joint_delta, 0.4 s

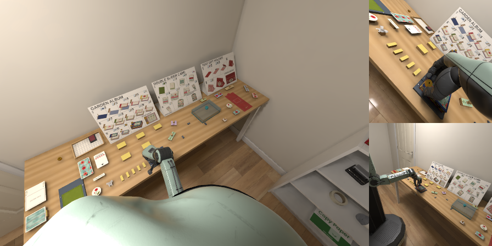R joints -54 -3 103 19 -67 -32, 286 420 60, 0 2 -100, 11 99 2, 28, tips 19 32 149, 30 80 150, 8 80 150, -13 48 79. Torso joints 754. Base. Head 33 52. Camera 93 41 928, 52 34 -79, 54 -84 0

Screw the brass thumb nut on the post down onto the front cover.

R556583406652337162501t500500500i500499500m500500500r500500500 B500500500
